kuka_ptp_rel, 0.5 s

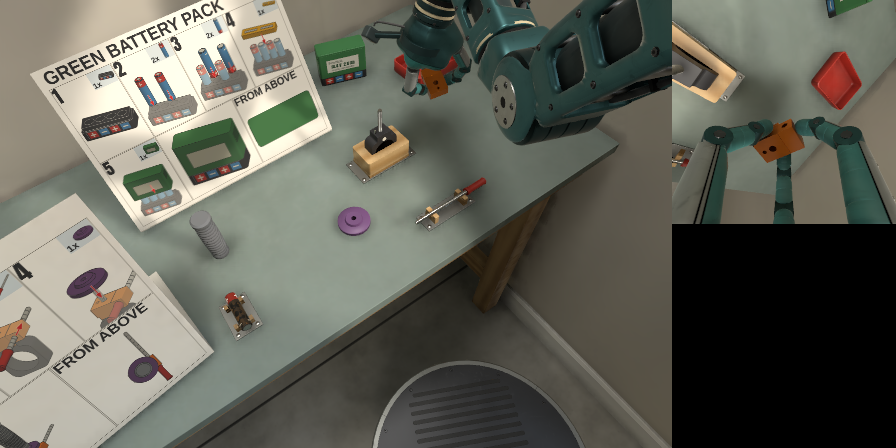R joints -2 26 79 22 -108 58, 559 25 129, 33 -19 -93, 54 -77 35, 33, tips 0 -24 152, 21 12 151, -24 14 152. Torso joints 844. Base. Camera -61 233 650, 56 0 -83, -15 -98 -10

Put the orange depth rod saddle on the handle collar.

PTP_REL {A1 -2.90, A2 -3.44, A3 10.52, A4 7.99, A5 14.78, A6 50.19}
GRIP(18.6)
